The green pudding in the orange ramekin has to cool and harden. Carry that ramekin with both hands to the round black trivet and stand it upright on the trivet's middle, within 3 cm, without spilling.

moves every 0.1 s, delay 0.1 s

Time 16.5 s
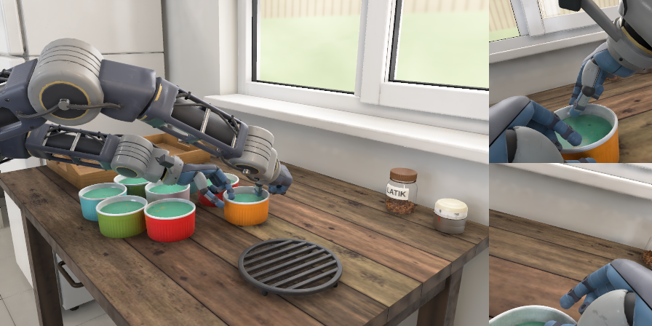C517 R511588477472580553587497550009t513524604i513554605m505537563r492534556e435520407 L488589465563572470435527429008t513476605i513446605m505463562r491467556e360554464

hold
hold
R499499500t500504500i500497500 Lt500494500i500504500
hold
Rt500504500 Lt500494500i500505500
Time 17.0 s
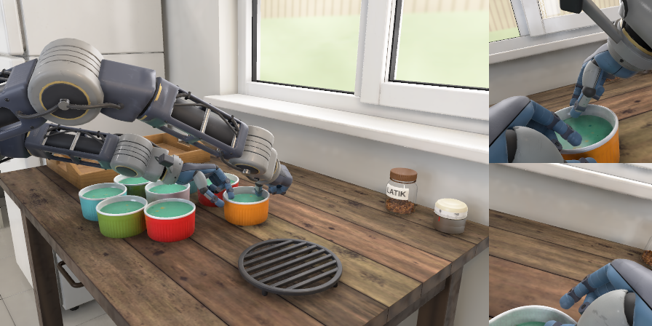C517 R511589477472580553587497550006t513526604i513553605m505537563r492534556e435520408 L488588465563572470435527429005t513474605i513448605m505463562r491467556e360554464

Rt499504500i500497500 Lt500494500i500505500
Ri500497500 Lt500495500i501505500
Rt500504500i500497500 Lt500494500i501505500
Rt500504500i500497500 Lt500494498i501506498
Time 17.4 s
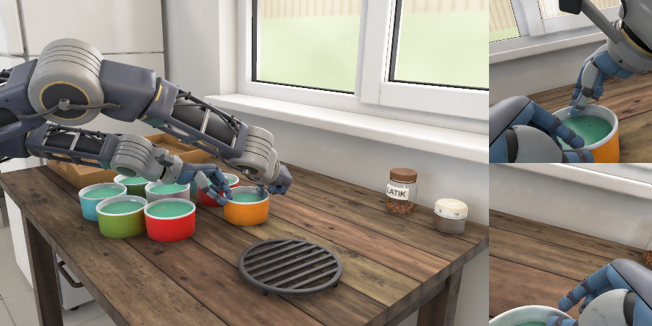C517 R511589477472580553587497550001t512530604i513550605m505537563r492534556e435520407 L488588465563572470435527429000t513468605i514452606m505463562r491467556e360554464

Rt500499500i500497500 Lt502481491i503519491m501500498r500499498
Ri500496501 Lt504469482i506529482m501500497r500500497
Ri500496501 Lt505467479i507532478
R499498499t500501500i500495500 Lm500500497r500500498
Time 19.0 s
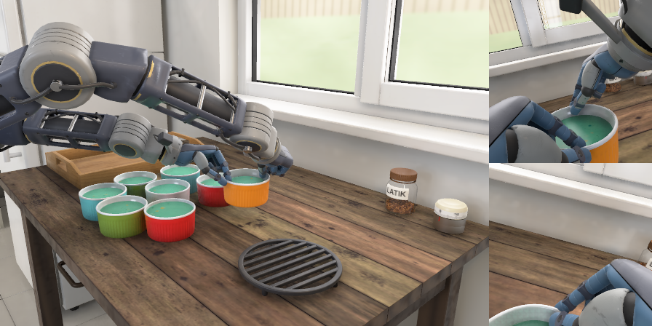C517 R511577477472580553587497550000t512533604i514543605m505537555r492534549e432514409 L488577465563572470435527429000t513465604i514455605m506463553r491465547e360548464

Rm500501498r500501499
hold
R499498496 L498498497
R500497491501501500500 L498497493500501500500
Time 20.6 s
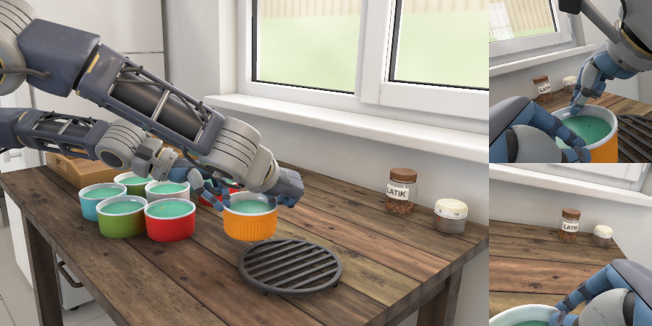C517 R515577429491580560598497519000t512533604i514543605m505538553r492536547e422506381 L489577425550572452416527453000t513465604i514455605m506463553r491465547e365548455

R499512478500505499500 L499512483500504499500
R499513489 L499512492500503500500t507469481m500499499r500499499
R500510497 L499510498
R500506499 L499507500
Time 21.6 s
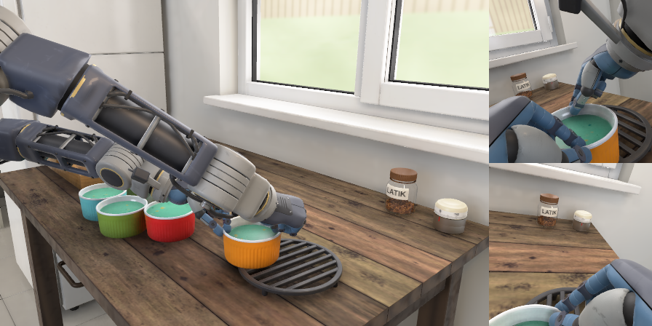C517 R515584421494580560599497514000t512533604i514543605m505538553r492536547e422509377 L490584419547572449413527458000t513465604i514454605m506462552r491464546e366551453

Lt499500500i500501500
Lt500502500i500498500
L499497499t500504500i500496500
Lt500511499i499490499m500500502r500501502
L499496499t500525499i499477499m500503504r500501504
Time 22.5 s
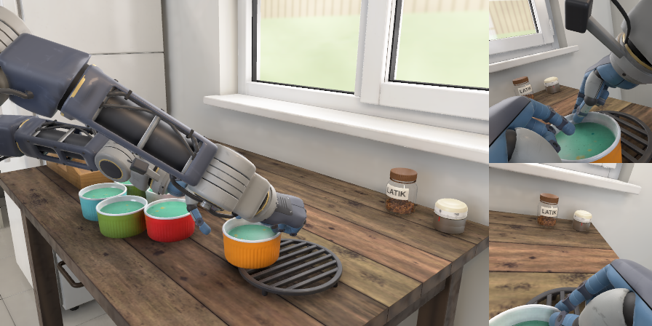C517 R515584421494580560599497514000t512533604i514543605m505538553r492536547e422509377 L489578419547572449413527458032t513492604i513429605m506464560r491466553e365549454

R502497498500501500500 L490467512
R504497497500502500500 L486470518m500500502
R508498495500504500500 L483474522m500500501
R511498493500505499500 L481479525
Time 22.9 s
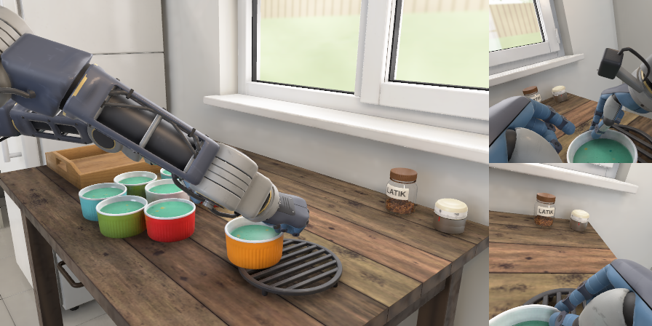C517 R517584420496580560599497510000t512533604i514543605m505538553r492536547e423510378 L484565427547572449413527458033t513493604i513429605m505464562r491466555e360541462

R514498491500506499500 L481484526
R516497489500508500500 L482488524e483495524
R516497490500508500500 L485491521
R516498490500508499500 L487493517
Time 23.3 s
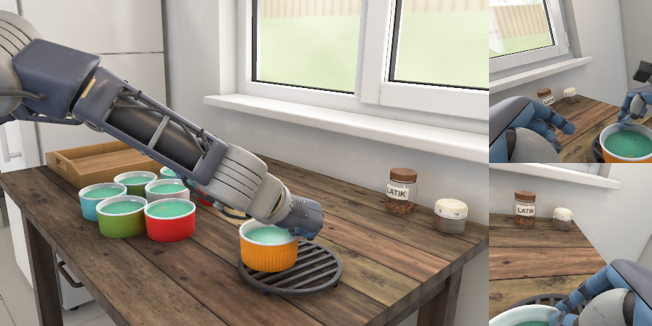C517 R524584417502580560600497500000t512533604i514543605m505538553r492536547e425511381 L477560437547572449413527458033t513493604i513429605m505464562r491466555e353538472

R514498490501507499500t507532481r500501500 L490495512
R512498492501506500500 L493497509
R509499494500505500500 L496498504
R506499495
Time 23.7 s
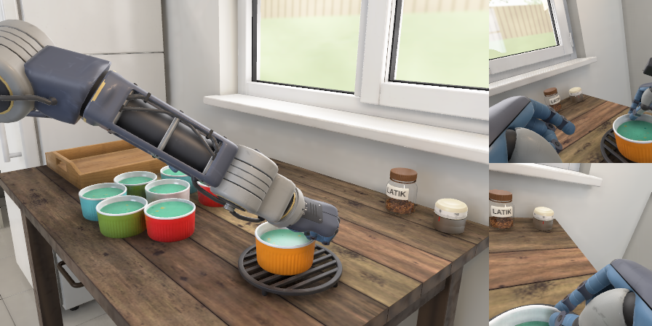C517 R530584414508580560600497491000t512533604i514543605m505538553r492537547e427514383 L474559441547572449413527458033t513493604i513429605m505464562r491466555e350537476

R503499497500502499500
hold
R499499499500500500500
hold
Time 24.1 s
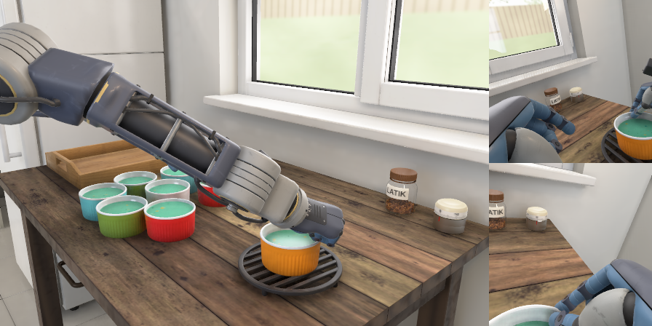C517 R531584413509580560599496489000t513533604i514543605m505538553r492537547e428514383 L474559441547572449413527458033t513493604i513429605m505464562r491466555e350537476

hold
R499500499t504525488i505474485
Rt501509497i501490496
Rt500499500i500501500
R498499499t500497500i500503500
R498498499t500495500i500505500
R499496499t500483500i499518499m500498503r500498503
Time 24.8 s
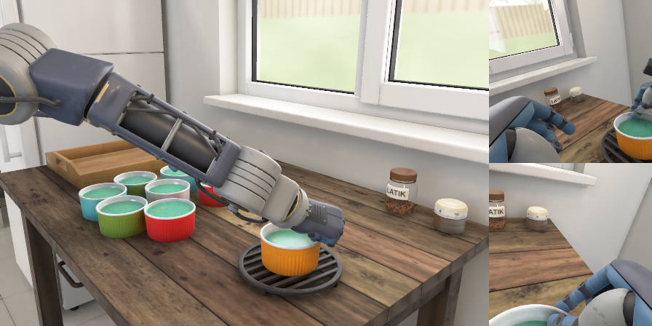C517 R531584413509580560599496490000t513531604i514547606m505538553r492537547e428514383 L474559441547572449413527458033t513493604i513429605m505464562r491466555e350537476

R499491500t500477500i499528498m500499503r500498505
R499486500t500482500i499521499m500499506r500498506
R497477498i500509500m500500505r500499505
R494469496m500500505
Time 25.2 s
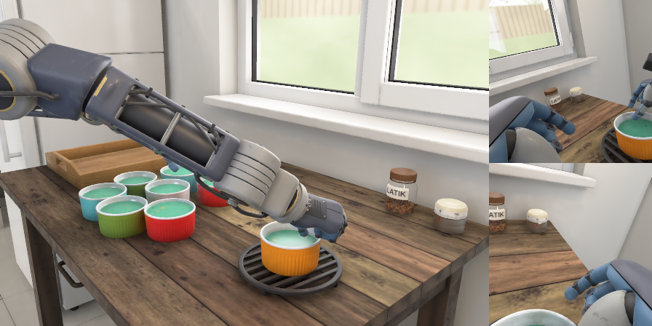C517 R531580413509580560599497490031t512510604i513571604m505536557r492534553e426511384 L474559441547572449413527458033t513493604i513429605m505464562r491466555e350537476

R488465494m500500504r500500502
R483465491
R477468489
R472473487
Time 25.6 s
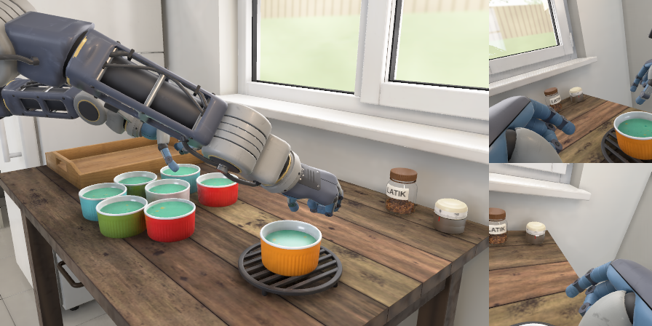C517 R526566410509580560599496489033t512508604i513571605m505536562r492534555e419500383 L474559441547572449413527458033t513493604i513429605m505464562r491466555e350537476

R470478486
R472482486e477478496
R477488489e483482502
R483492492e489487505
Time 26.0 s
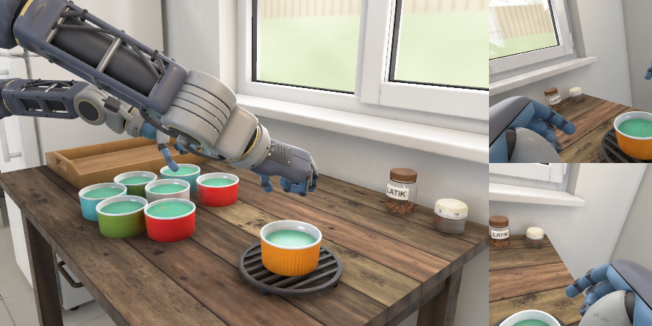C517 R514558404510580560599496489033t512508604i513571605m505536562r492534555e409490381 L474559441547572449413527458033t513493604i513429605m505464562r491466555e350537476

R491495495
R497498498
hold
hold
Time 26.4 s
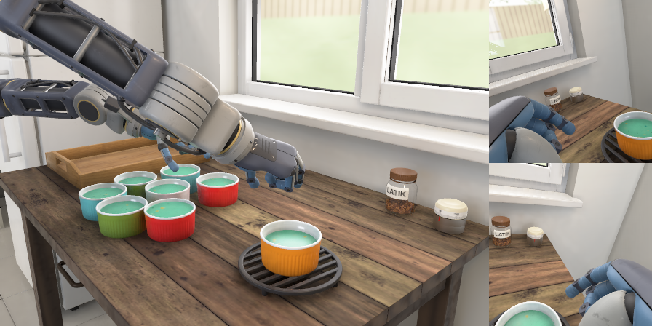C517 R511557403509580560599496489033t512508604i513571605m505536562r492534555e408488382 L474559441547572449413527458033t513493604i513429605m505464562r491466555e350537476

hold
hold
hold
hold
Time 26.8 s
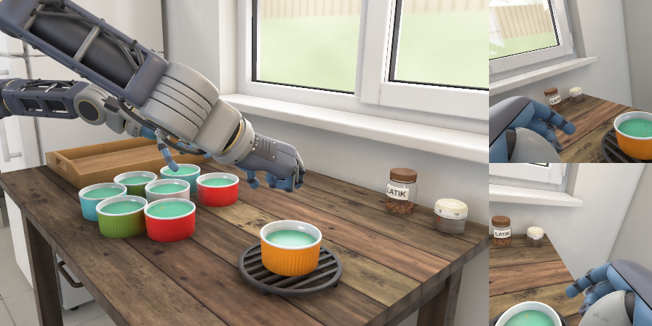C517 R511557403509580560599496490033t512508604i513571605m505536562r492534555e408488382 L474559441547572449413527458033t513493604i513429605m505464562r491466555e350537476

hold
hold
hold
hold
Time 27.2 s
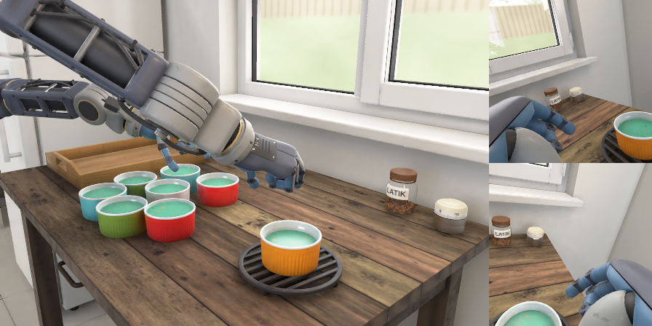C517 R511557403509580560599496490033t512508604i513571605m505536562r492534555e408488382 L474559441547572449413527458033t513493604i513429605m505464562r491466555e350537476

done
